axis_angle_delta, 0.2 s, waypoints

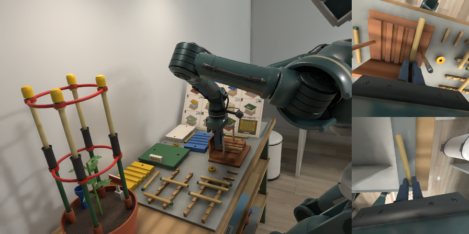R 519 -271 60, 0 0 -100, 54 -84 0, 11. L 410 168 79, 0 0 -100, -36 93 0, 11. Base. Camera -202 807 566, 75 -54 -37, -61 -78 -11

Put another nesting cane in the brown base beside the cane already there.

right position: 0.0 0.0 3.4; rotation: 0.01 0.98 0.21 0.1; gripper: 0.0
left position: 0.0 0.0 0.0; gripper: 0.0
base: 0.0 0.0 0.0
